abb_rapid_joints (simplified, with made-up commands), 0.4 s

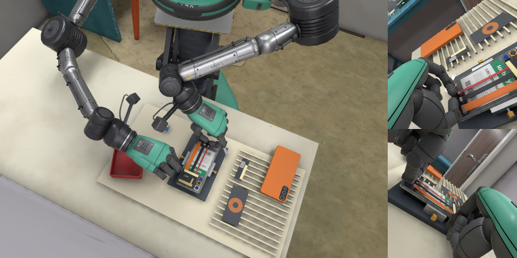R joints 78 27 -64 76 111 -43 -51, 622 58 26, 14 49 -86, 23 83 51, 0, tips 21 44 81, 17 50 125, 6 44 74, -10 40 67, -23 39 60. L joints 126 21 -116 97 85 -104 147, 539 135 33, 8 6 -99, -21 -98 -8, 0, tips 18 -36 106, 21 -54 109, 7 -44 64, -10 -41 57, -22 -41 52. Torso joints 165. Base. Camera 836 132 720, -43 -6 -90, -18 98 2
T_ROB_R: MoveAbsJ [78.1,26.7,-64.0,75.8,110.9,-43.2,-50.7], v10, fine, tool0;
T_ROB_R: g_MoveTo 0.0;
T_ROB_R: Set_thumb [21.5,44.3,80.5];
T_ROB_R: Set_index [16.8,50.0,125.1];
T_ROB_R: Set_middle [6.0,43.7,74.2];
T_ROB_R: Set_ring [-10.3,40.3,66.6];
T_ROB_R: Set_little [-22.5,38.6,60.2];
T_ROB_L: MoveAbsJ [126.4,21.5,-116.3,96.7,84.5,-104.1,147.1], v10, fine, tool0;
T_ROB_L: g_MoveTo 0.0;
T_ROB_L: Set_thumb [17.8,-36.0,106.3];
T_ROB_L: Set_index [20.5,-54.2,108.6];
T_ROB_L: Set_middle [6.5,-43.6,64.4];
T_ROB_L: Set_ring [-9.6,-40.9,57.1];
T_ROB_L: Set_little [-21.5,-40.9,51.8];
Set_torso [164.8];
Set_base [0.0,0.0,0.0];

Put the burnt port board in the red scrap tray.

T_ROB_R: MoveAbsJ [77.9,26.2,-64.3,75.1,110.7,-43.3,-51.0], v20, fine, tool0;
T_ROB_R: Set_thumb [21.4,44.4,80.6];
T_ROB_R: Set_index [15.8,56.1,126.2];
T_ROB_R: Set_ring [-10.3,40.3,66.5];
T_ROB_R: Set_little [-22.3,38.6,60.4];
T_ROB_L: MoveAbsJ [126.2,20.2,-116.0,93.8,86.1,-105.6,143.7], v30, fine, tool0;
T_ROB_L: Set_thumb [18.1,-42.8,103.3];
T_ROB_L: Set_index [19.6,-47.6,104.5];
T_ROB_L: Set_middle [6.5,-44.1,63.0];
T_ROB_L: Set_ring [-10.1,-41.5,56.5];
T_ROB_L: Set_little [-21.2,-40.9,51.7];
